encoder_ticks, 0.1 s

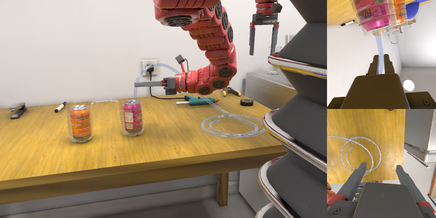R joints 52 34 -27 3 11 -36 15, 674 -269 275, 0 0 -100, -17 -99 0, 70. L joints 3 27 -22 -10 -80 -35 -49, 666 210 186, 39 92 -5, -91 39 16, 11. Torso joints 698. Camera -276 307 391, 94 -18 -30, -20 -98 -3
2636,2437,1738,2077,2170,1642,2222,70,2085,2352,1799,1933,1143,1653,1495,11,698

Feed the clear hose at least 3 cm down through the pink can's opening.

2636,2437,1738,2077,2171,1642,2222,70,2070,2335,1822,1946,1113,1661,1493,8,698
